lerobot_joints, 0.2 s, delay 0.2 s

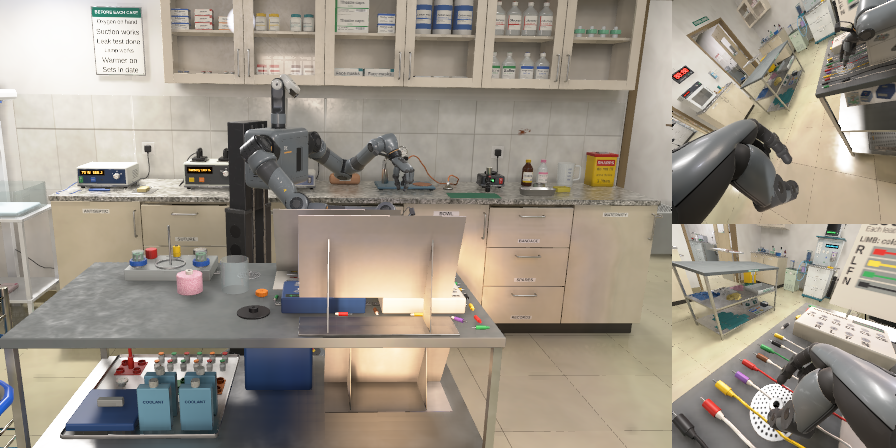R joints 42 12 -14 54 -1 -58 82, 780 -222 43, 29 35 -89, 65 -76 -9, 20, tips 17 21 124, 26 72 125, 6 44 75, -13 40 67. L joints 10 57 0 130 56 -84 21, 520 286 221, 1 0 -100, -95 30 -1, 12, tips 17 -27 123, 25 -66 125, 6 -44 75, -13 -40 67. Torso joints 697. Base. Camera 1360 -2064 656, -43 87 -24, 89 45 2
{"right_j1.pos": 42.2, "right_j2.pos": 12.0, "right_j3.pos": -14.0, "right_j4.pos": 54.2, "right_j5.pos": -1.1, "right_j6.pos": -58.1, "right_j7.pos": 81.7, "right_grip.pos": 21, "right_thumb_x.pos": 17.1, "right_thumb_y.pos": 21.2, "right_thumb_z.pos": 123.7, "right_index_x.pos": 25.8, "right_index_y.pos": 72.2, "right_index_z.pos": 124.7, "right_middle_x.pos": 5.6, "right_middle_y.pos": 43.7, "right_middle_z.pos": 75.0, "right_ring_x.pos": -13.1, "right_ring_y.pos": 40.4, "right_ring_z.pos": 66.9, "left_j1.pos": 9.9, "left_j2.pos": 56.8, "left_j3.pos": 0.0, "left_j4.pos": 130.3, "left_j5.pos": 55.6, "left_j6.pos": -83.5, "left_j7.pos": 20.6, "left_grip.pos": 12, "left_thumb_x.pos": 17.0, "left_thumb_y.pos": -26.7, "left_thumb_z.pos": 123.3, "left_index_x.pos": 25.3, "left_index_y.pos": -66.3, "left_index_z.pos": 125.0, "left_middle_x.pos": 5.6, "left_middle_y.pos": -44.0, "left_middle_z.pos": 74.5, "left_ring_x.pos": -13.1, "left_ring_y.pos": -40.0, "left_ring_z.pos": 66.6, "t1.pos": 696.7, "forward.pos": 0.0, "left.pos": 0.0, "turn_left.pos": 0.0}

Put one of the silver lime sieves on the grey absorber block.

{"right_j1.pos": 41.9, "right_j2.pos": 11.6, "right_j3.pos": -14.6, "right_j4.pos": 51.5, "right_j5.pos": -2.1, "right_j6.pos": -55.3, "right_j7.pos": 82.6, "right_grip.pos": 22, "right_thumb_x.pos": 16.7, "right_thumb_y.pos": 20.5, "right_thumb_z.pos": 123.6, "right_index_x.pos": 25.8, "right_index_y.pos": 72.5, "right_index_z.pos": 124.8, "right_middle_x.pos": 5.6, "right_middle_y.pos": 44.3, "right_middle_z.pos": 75.0, "right_ring_x.pos": -13.1, "right_ring_y.pos": 40.2, "right_ring_z.pos": 66.4, "left_j1.pos": 9.9, "left_j2.pos": 56.8, "left_j3.pos": -0.1, "left_j4.pos": 130.3, "left_j5.pos": 55.6, "left_j6.pos": -83.5, "left_j7.pos": 20.6, "left_grip.pos": 13, "left_thumb_x.pos": 17.1, "left_thumb_y.pos": -26.5, "left_thumb_z.pos": 123.3, "left_index_x.pos": 25.5, "left_index_y.pos": -66.3, "left_index_z.pos": 125.0, "left_middle_x.pos": 5.6, "left_middle_y.pos": -43.8, "left_middle_z.pos": 74.1, "left_ring_x.pos": -13.3, "left_ring_y.pos": -40.0, "left_ring_z.pos": 66.0, "t1.pos": 696.7, "forward.pos": -0.3, "left.pos": 0.0, "turn_left.pos": 0.0}
